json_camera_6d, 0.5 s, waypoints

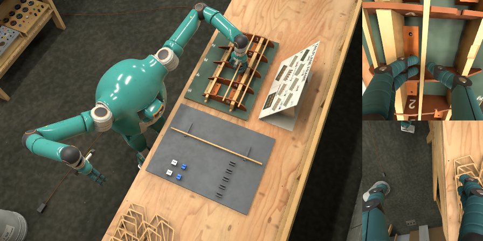R -409 243 1527, 11 46 88, 84 43 -33, 126, tips 0 -75 146, 12 74 147, -12 74 147. L 324 -297 1923, 8 45 89, -90 -34 26, 14, tips 0 16 145, 12 -15 147, -12 -15 147. Base. Camera 1681, -6 -45 -89
{"right": {"position": [-0.409, 0.243, 1.527], "rotation": [0.534, -0.774, 0.340, 0.839, 0.434, -0.328], "gripper": 0.126, "thumb": [0.000, -0.075, 0.146], "index": [0.012, 0.074, 0.147], "middle": [-0.012, 0.074, 0.147]}, "left": {"position": [0.324, -0.297, 1.923], "rotation": [-0.423, 0.823, -0.378, -0.902, -0.345, 0.259], "gripper": 0.014, "thumb": [0.000, 0.016, 0.145], "index": [0.012, -0.015, 0.147], "middle": [-0.012, -0.015, 0.147]}, "base": [0.000, 0.000, 0.000]}

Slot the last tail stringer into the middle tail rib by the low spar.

{"right": {"position": [-0.409, 0.243, 1.527], "rotation": [0.534, -0.774, 0.339, 0.839, 0.434, -0.328], "gripper": 0.126, "thumb": [0.000, -0.075, 0.146], "index": [0.012, 0.074, 0.147], "middle": [-0.012, 0.074, 0.147]}, "left": {"position": [0.312, -0.274, 1.880], "rotation": [-0.293, 0.865, -0.409, -0.952, -0.226, 0.205], "gripper": 0.014, "thumb": [0.000, 0.015, 0.145], "index": [0.012, -0.016, 0.147], "middle": [-0.012, -0.015, 0.147]}, "base": [0.000, 0.000, 0.000]}
